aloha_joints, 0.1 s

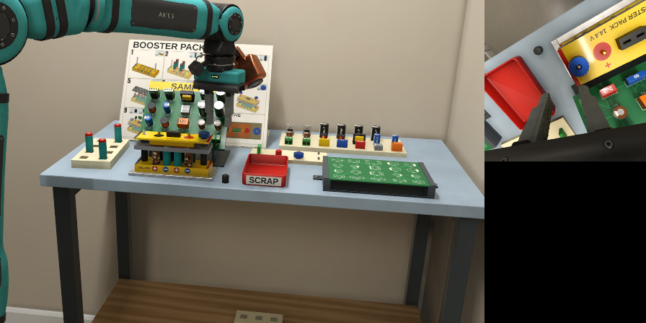R joints 34 3 94 0 82 -17, 585 -349 981, 0 0 -100, 28 96 0, 35. Camera -696 -525 1312, 94 9 -32, 10 -99 3
[0.588, 0.051, 1.647, 0.000, 1.435, -0.300, 0.32]

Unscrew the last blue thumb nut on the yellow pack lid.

[0.563, -0.002, 1.716, 0.000, 1.420, -0.196, 0.32]
